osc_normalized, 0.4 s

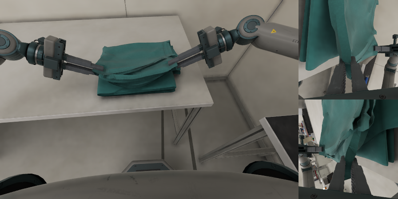R 512 -113 129, -5 88 -47, -32 -46 -83, 13. L 494 167 129, 4 -88 -47, 37 -43 83, 11. Base. Head -3 57. Camera 124 -3 494, 54 -3 -84, -5 -100 0

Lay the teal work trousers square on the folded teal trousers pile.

[-0.024, -0.002, -0.074, 0.073, -0.085, 0.046, 0.90, -0.028, 0.005, -0.077, -0.057, -0.105, -0.046, 0.89, 0.000, 0.000, 0.000, 0.000, 0.000]
